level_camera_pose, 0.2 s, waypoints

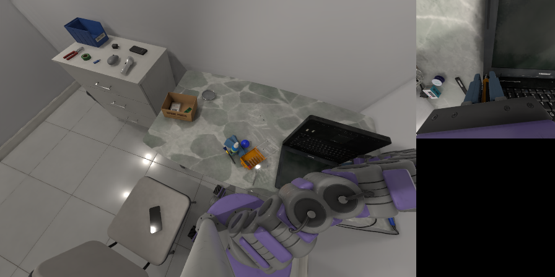R 753 736 203, 8 98 20, -99 5 15, 19. Base. Camera 795, 0 89 45, 100 0 0
R688684301508598520401505515019 B500500500

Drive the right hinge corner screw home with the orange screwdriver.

R687686301508598519414497551000
